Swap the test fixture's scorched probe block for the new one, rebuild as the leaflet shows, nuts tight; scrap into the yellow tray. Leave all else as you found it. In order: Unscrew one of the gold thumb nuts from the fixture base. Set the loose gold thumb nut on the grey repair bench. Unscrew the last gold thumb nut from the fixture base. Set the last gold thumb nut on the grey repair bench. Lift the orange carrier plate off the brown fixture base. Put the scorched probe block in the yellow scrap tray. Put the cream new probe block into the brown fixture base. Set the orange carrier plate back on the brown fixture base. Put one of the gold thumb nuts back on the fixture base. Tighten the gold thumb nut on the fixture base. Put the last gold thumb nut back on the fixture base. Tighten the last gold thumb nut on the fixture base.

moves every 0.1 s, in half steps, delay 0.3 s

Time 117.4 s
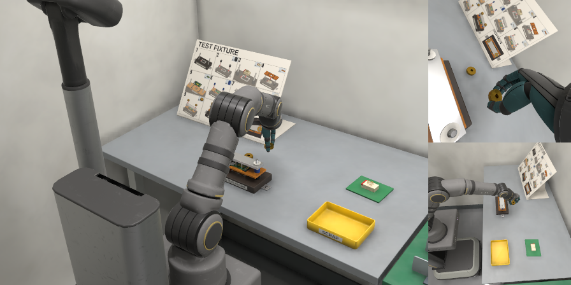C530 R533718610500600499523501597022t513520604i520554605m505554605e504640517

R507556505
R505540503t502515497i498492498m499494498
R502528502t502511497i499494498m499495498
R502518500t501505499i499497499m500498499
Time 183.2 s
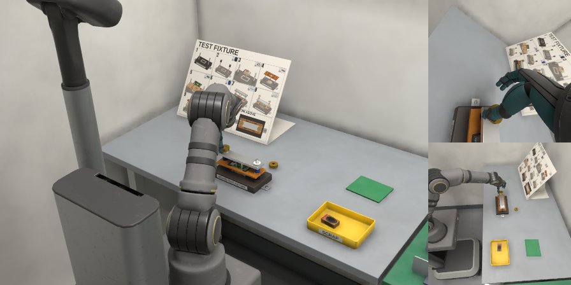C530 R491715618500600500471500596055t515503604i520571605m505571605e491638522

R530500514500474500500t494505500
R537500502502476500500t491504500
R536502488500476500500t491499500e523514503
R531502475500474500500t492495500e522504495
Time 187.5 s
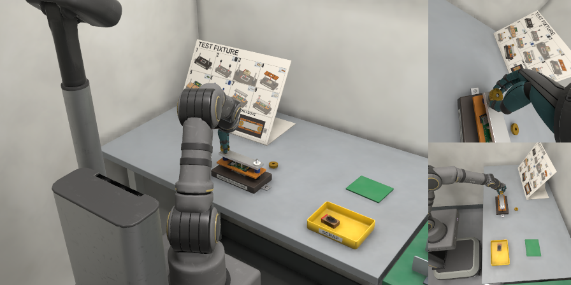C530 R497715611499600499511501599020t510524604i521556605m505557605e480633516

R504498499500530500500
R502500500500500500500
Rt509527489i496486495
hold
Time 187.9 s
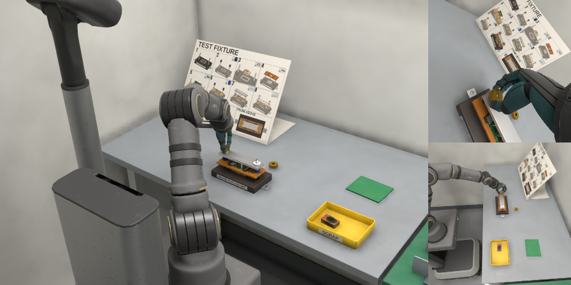C530 R497715611500600500530500595020t509524604i521555605m505557605e474633517

hold
hold
Rt509526489i498487495m499486494
Rt504513496i499494498m500493497
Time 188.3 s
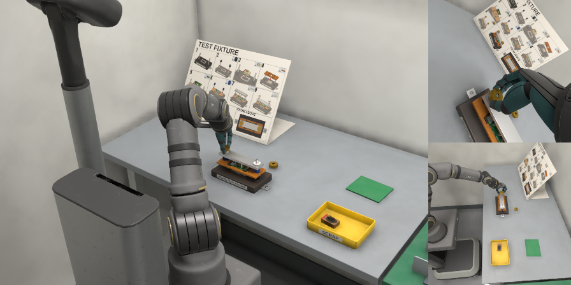C530 R497715611500600501530499595020t510523604i520555605m505557605e474633517

Rt499500500i499500500m501500500
Rt500499500i499501500m501501500
Rt500499500i499502500m500502500
Rt501499500i500502500m500502500
Rt501497500i500503500m499503500
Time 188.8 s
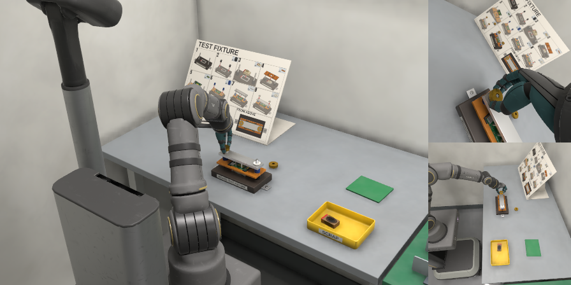C530 R497715611500600501530499595023t509522604i521556605m506558605e475633517

Rt502490500i500509500m500508500
Rt502492500m500506500
Rt502495500i500505500
hold
hold
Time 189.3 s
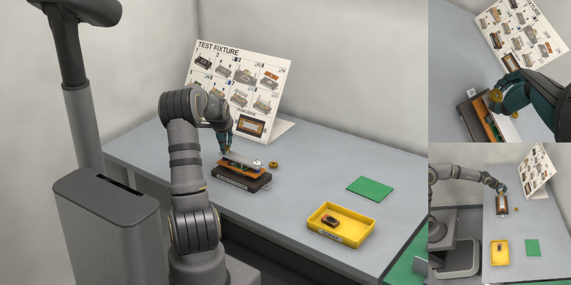C530 R497715611500600500530500595031t510518604i520561605m505562606e474633517

hold
R502496500
R506484499
R512470499
R536458498
R563456497
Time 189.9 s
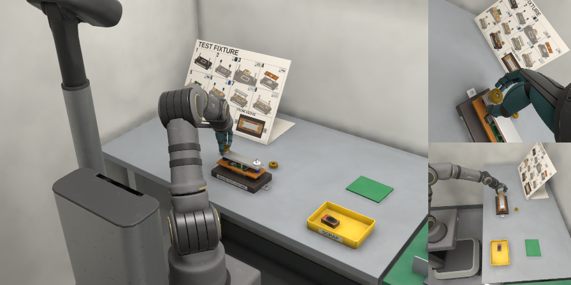C530 R497715611500600500530500595041t512513604i520566605m505566606e474633517

R595466496
R620480495500498500500
R632494496500496500500
R635506500500494500500
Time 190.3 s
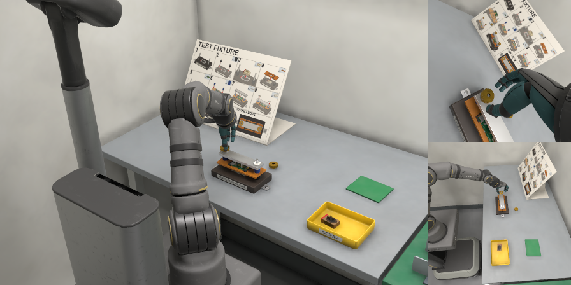C530 R501710611500600500530500595041t512513604i520566605m505566606e477632515

R624530506500494500500
R605558514500494500500
R576580518
R547586520500496500500
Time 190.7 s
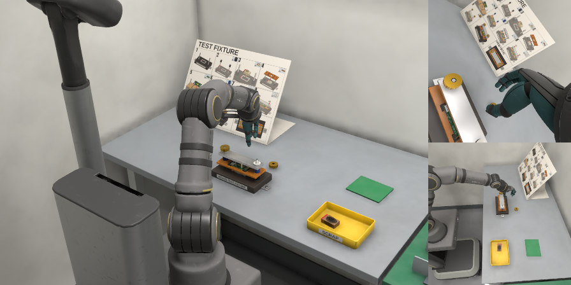C530 R520708610500600500529500596041t512513604i520566605m505566606e486634517

R526578515
R513564512
R508546507
R503534503
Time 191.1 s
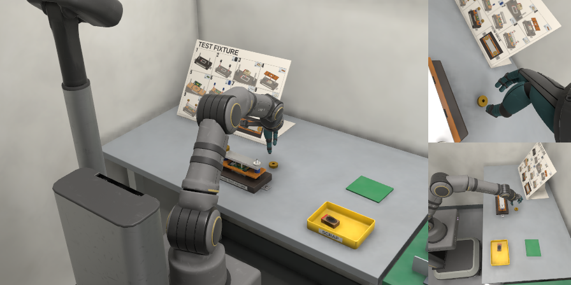C530 R535720613499600499525501597041t512513604i520566605m505566606e497643525

R502520500
hold
hold
hold
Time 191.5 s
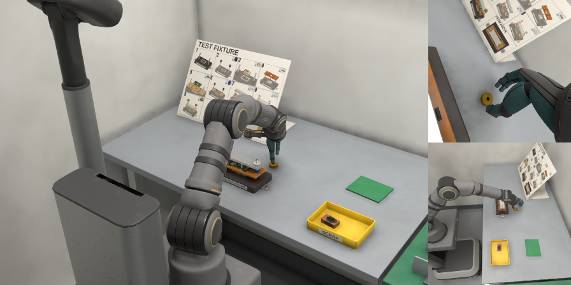C530 R536728614500600500525501597041t512513604i520566605m505566606e499646527

hold
R500510500t501502500i499499500m500499499
R500520500t501508500i499496500m500496499
R500528500t501502500i500499500m500499500
R500526498t501508499i500496499m500496499
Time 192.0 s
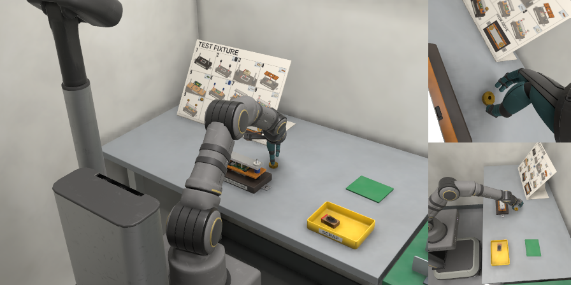C530 R536729614500600500525500597041t512513604i520566605m505566606e500646527

R500522498t500498500i500499500m500499500
R500518498
R502512500m500501501
hold
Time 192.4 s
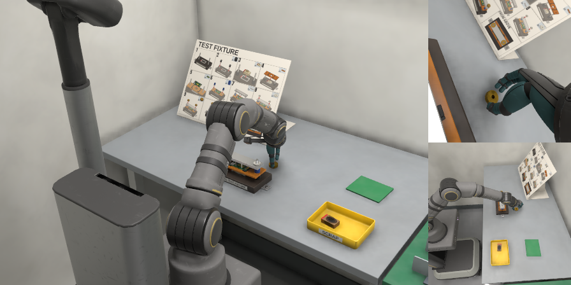C530 R535732614500600500525501597034t513518604i520564605m505564605e500648527

hold
Rt500502500i500497500m500497500
Rt500504500i500495500m500495500
Rm500495500
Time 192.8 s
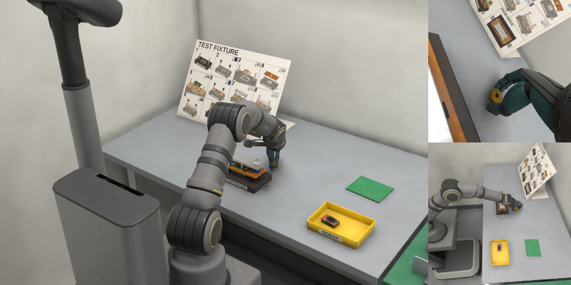C530 R535735614500600500525501597035t513516604i520563605m505563605e501649528

Rt500504500i500495500m500495500
Rt500503500i500495500m500495500
Rt500503500i500497500m500495500
Rt500502500m500499500
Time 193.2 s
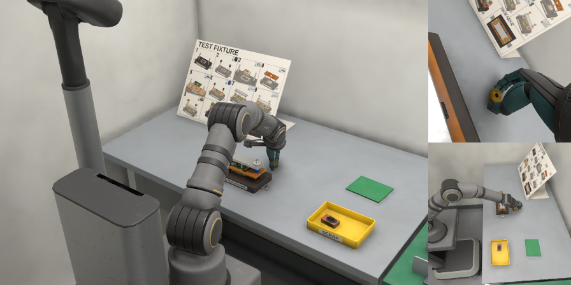C530 R536735614500600500525500597027t513519604i520559605m505559605e501649528

Rt501510498i499496499m500496498
Rt501517496i499492498m500493497
Rt502519494i499491497m499492496
Rt501519495i499489497m499490497
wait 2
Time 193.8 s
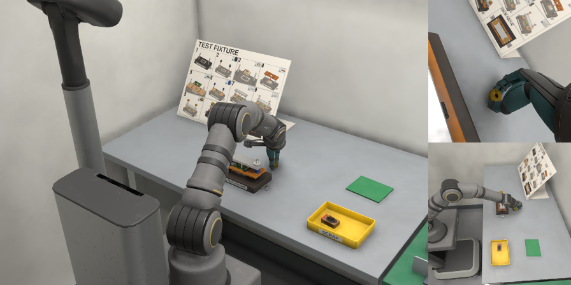C530 R536735614500600500525500597022t513521604i520556606m506556605e501649528

Rt502519494
hold
hold
R500484498
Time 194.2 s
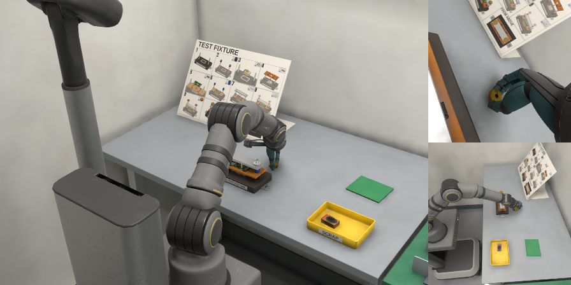C530 R536735614500600500525500597021t513521604i520555605m505555605e501649528

R499466496
R494436493
R491412488
R485388479
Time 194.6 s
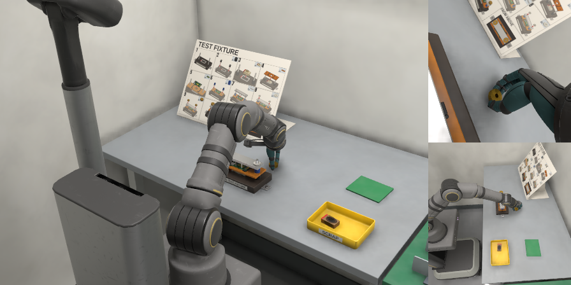C530 R535734614500600500525500597021t513522604i520556605m505555606e501649528

R476380466
R465390444
R453412422500500500500
R448446409
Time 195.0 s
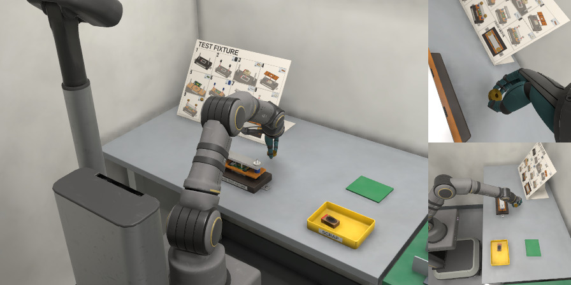C530 R534721612500600500525500597021t513522604i520556606m505555606e498642524

R447476407500500500500
R456500421
R467514440
R479520461
